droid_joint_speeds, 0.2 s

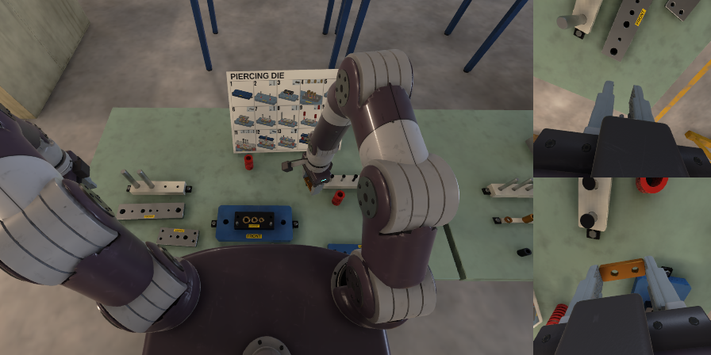R joints -7 35 31 102 -4 11 81, 401 -148 969, 2 -1 -100, -94 -34 -1, 56. L joints 47 22 33 89 -1 36 -119, 328 481 1074, -1 0 -100, -96 -29 1, 23. Torso joints 864. Base. Head -1 61. Camera 7 1 1722, 48 -1 -88, -1 -100 0

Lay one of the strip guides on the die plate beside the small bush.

[-0.83, 0.00, 0.06, -0.05, -0.20, -0.03, 1.69, 0.51, 0.00, -0.01, 0.00, 0.01, 0.00, 0.00, 0.00, 0.76, 0.000, 0.000, 0.000, 0.00, 0.00, 0.00]
